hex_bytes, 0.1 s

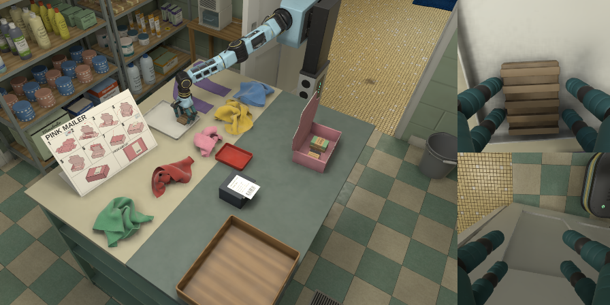R 694 1161 2431, 0 100 0, -51 0 -86, 57, tips 18 -37 131, 19 36 131, -19 37 131, -19 -37 131. L -216 1211 1393, -4 100 -5, -78 0 63, 62, tips 19 39 131, 19 -39 131, -19 -39 131, -19 39 131. Base. Camera 1233, 1 73 69, 100 -1 0

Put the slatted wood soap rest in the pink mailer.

8008008008008008007C58008008008008008008008008008008008008008008008008008008138007BD80080084380080083A8008007BF800800800800
